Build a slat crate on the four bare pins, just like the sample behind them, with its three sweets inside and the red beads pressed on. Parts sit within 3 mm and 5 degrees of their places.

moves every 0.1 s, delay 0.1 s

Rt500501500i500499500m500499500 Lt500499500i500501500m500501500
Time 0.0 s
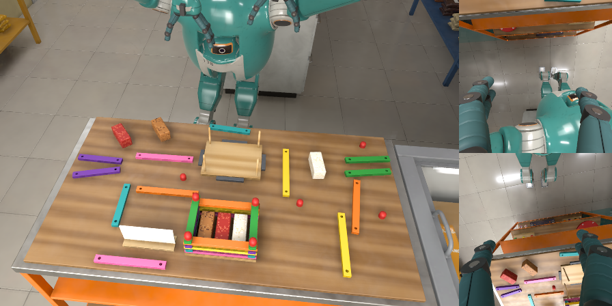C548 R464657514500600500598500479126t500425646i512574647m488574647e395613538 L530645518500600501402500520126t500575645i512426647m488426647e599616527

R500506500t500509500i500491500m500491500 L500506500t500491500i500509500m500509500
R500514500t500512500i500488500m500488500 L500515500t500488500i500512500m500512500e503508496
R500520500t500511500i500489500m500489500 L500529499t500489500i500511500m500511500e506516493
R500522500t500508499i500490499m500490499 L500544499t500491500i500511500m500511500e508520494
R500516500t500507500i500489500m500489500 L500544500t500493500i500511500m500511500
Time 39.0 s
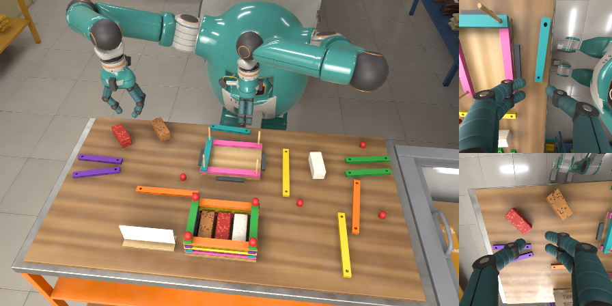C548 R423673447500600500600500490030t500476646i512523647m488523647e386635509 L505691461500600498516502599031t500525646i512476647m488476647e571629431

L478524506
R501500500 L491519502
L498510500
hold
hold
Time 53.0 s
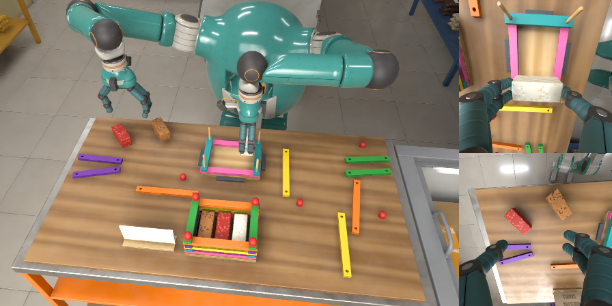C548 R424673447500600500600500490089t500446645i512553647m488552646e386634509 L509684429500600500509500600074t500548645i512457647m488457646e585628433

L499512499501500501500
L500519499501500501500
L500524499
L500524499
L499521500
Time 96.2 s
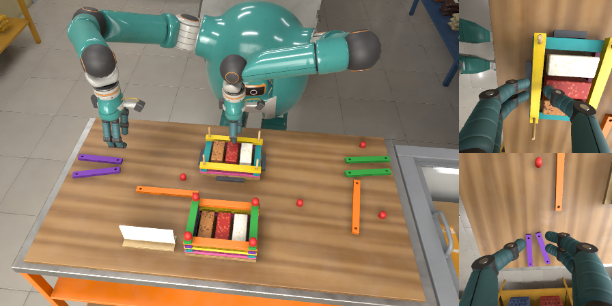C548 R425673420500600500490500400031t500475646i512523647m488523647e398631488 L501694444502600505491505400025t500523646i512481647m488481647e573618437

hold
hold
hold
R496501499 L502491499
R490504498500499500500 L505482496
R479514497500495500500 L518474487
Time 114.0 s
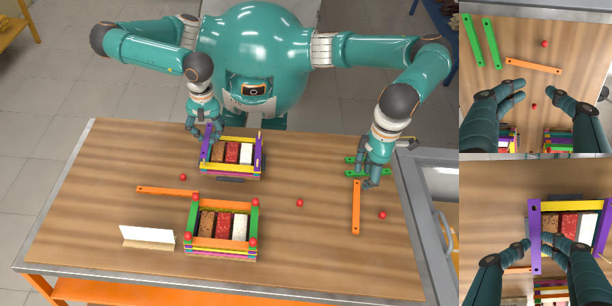C548 R480685432504600500600496492014t500484646i512516647m488515647e415632470 L580675389500600500492500400031t500525646i512477647m488476647e622628450

hold
hold
hold
R500508500
R500516500
R499517500
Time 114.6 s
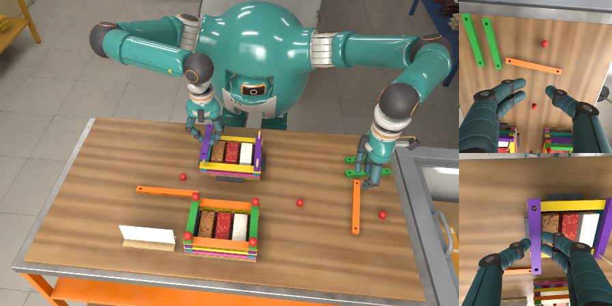C548 R481688432504600500600496492014t500484646i512516647m488515647e414634470 L580675389500600500492500400031t500525646i512477647m488476647e622628450

R500512500
R500506500
hold
R500500500
hold
Rt500505499m500496499
Rt500502500i500499500m500499500
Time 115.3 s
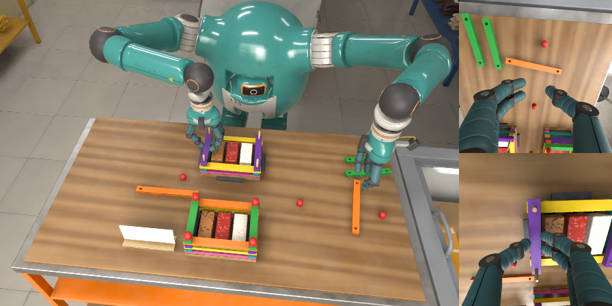C548 R480692431504600500600496492014t500484646i512516647m488515647e414636469 L580675389500600500492500400031t500525646i512477647m488476647e622628450

R500501500t500499500i500501500m500501500
Rt500498500i500502500m500502500
Rt500497500i500504500m500503500
Rt500496500i500505500m500504500
Rt500493500i500506500m500507500
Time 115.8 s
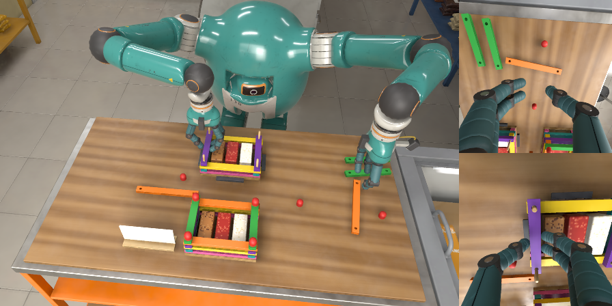C548 R480693431504600500600496492019t500481646i512518647m488518647e414636469 L580675389500600500492500400031t500525646i512477647m488476647e622628450

Rt500495499m500506499
hold
hold
hold
R495496498 L502502502500498500500
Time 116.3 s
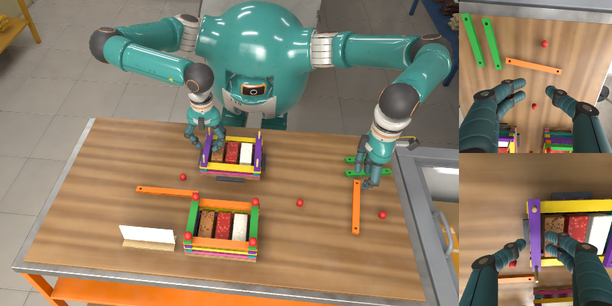C548 R480692431504600500600496492031t500476645i512523647m488524646e414636469 L580675389500600500492500400031t500525646i512477647m488476647e622628450

R488491495 L504504504500494500500
R476485489 L505507505500484500500
R463482483e487495513 L505510504501475500500
R454481479500500501500e487494514 L504513504501469501500
R450480477500500502500 L503513503500467501500
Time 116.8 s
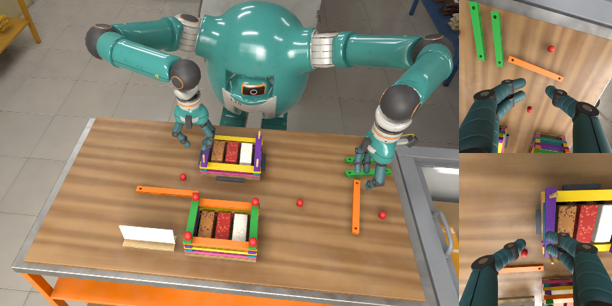C548 R468686426504600500600496492031t500476645i512523647m488524646e408634474 L582679391500600501520501402031t500525646i512477647m488476647e625629452

R450481477500500502500 L503513503500466500500
R452481477500500502500 L502513502501466500500
R454483478 L501514502501466501500
R459485481 L501514501501466501500e503500503
R469490486499500502500 L502513501500466500500
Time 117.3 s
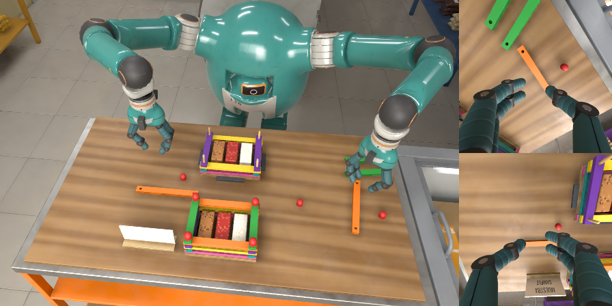C548 R442676414501600501600499492031t500476645i512523647m488524646e406633477 L583686393499600501574502433031t500525646i512477647m488476647e628630454

R481494491 L501514501500467500500
R491498496 L501523501500473501500
R498500498500500500500 L501529501500482501500
L501527501500491500500
R500500500 L500519500500497500500
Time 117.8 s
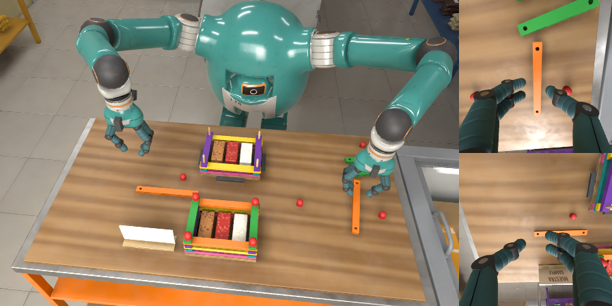C548 R434674410500600500600500492031t500476645i512523647m488524646e406633477 L584698393498600501597502474031t500525646i512477647m488476647e629633454

L500510500
hold
hold
L500500500
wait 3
L501505500t500494500i500506500m500506500
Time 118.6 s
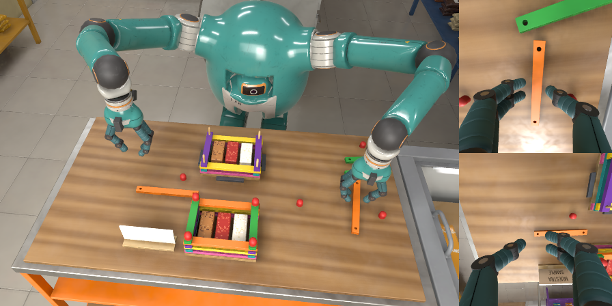C548 R434673410500600500600500492031t500476645i512523647m488524646e406633477 L584701393498600501597502475031t500525646i512477647m488476647e629634453

L502509500
L501510500t500493500i500506500m500506500
L500508500t500493500i500506500m500506500
L500505500t500494500i500506500m500506500
Lt500494500i500506500m500506500
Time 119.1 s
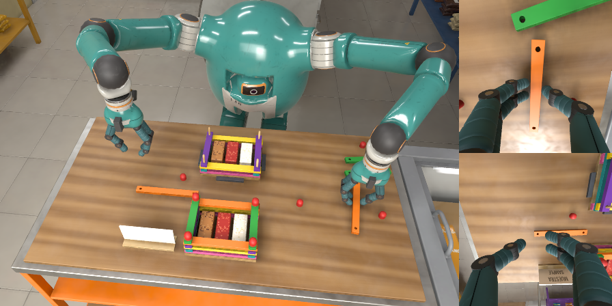C548 R434673410500600500600500492031t500476645i512523647m488524646e406633477 L584705393498600500597502475017t500517646i512484647m488484647e630635453

Lt500497499i500502499m500502499
Lt500494497i500504498m500504498
Lt500492496i500505497
Lm500505498
hold
